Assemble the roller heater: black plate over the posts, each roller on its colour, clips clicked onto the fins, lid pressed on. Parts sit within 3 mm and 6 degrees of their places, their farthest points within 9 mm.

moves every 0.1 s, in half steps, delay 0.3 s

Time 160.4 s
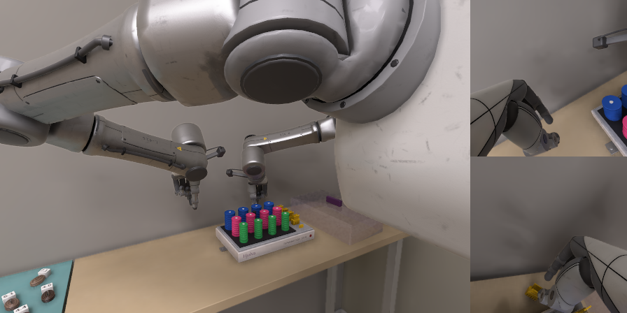C512 R518602486502600504527496596007t516534634i517567635m507547580r489543571e591519446 L465577435509600503547499412007t516466634i517432635m507453580r489457571e421500342

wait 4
R503506499t500497500i500503500
R503514499
R503524499
R503530499
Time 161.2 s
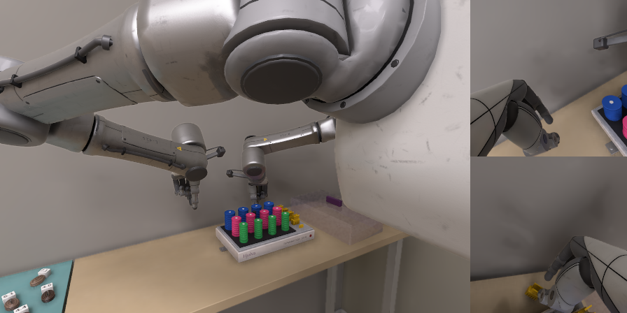C512 R518602486502600504527496596007t516534634i517567635m507547580r489543571e591519446 L465577435509600503547499412007t516466634i517432635m507453580r489457571e421500342

R503526499
R503516499e485504494
R503506499
hold
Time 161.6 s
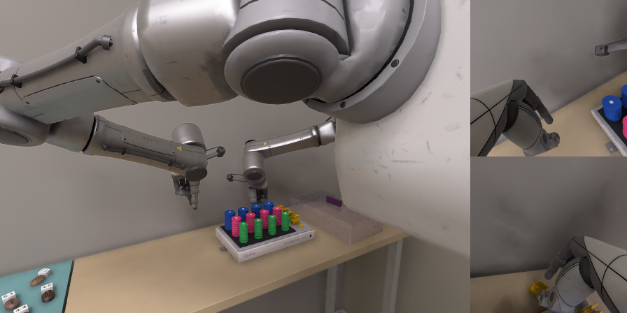C512 R518607487502600504527496596011t515531634i517570635m507547580r489543571e590522445 L465577435509600503547499412007t516466634i517432635m507453580r489457571e421500342

hold
R503500499t500503500i499499500
Rt501504501i500497501
hold
Rt501504500i501496500
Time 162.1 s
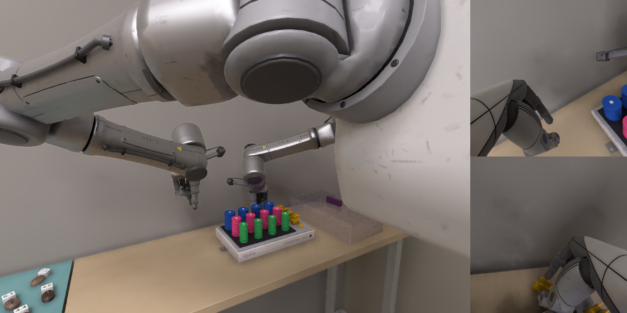C512 R518609487502600504527496596011t515531634i517570635m507547580r489543571e589522444 L465577435509600503547499412007t516466634i517432635m507453580r489457571e421500342

Rt501506500i501494500
Ri500494500
Rt501505500i500495500
Rt500503499i500497499
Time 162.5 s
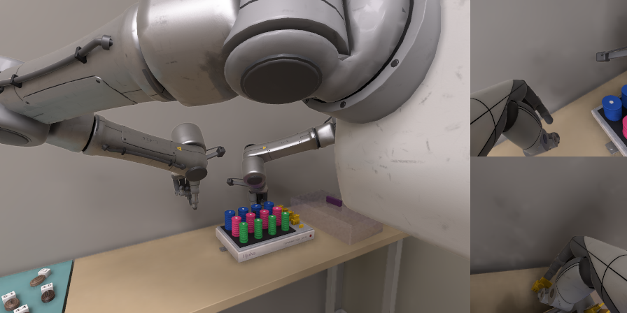C512 R518609487502600504527496596006t516535635i517567636m507547580r489543571e589522444 L465577435509600503547499412007t516466634i517432635m507453580r489457571e421500342

R503490499t500507497i501493497m500500498r500500499
R503478499502498501500t501511496i502489496m500500496r500500497
R503454499502492501500t501512496i502489496
R505432498500484500500t501512496i502489496m500500497r500500497
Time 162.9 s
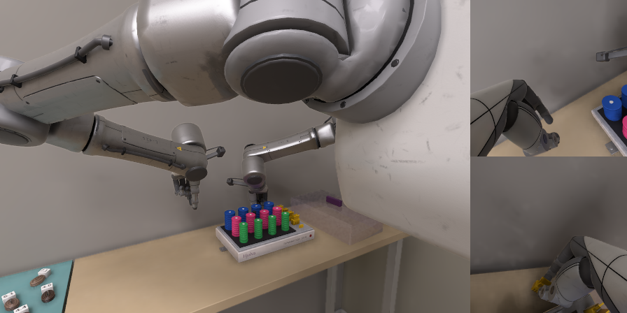C512 R518609487502600504527496596001t516538635i517563636m507547580r489543571e589522444 L465577435509600503547499412007t516466634i517432635m507453580r489457571e421500342

R507412494499478502500t501512496m500500497r500500497
R513400488499474502500t501512496m500500497r500500497
R532408470498470499500t501511496m500500497r500500497
R550424451498468499500t501511496m500500497r500501497
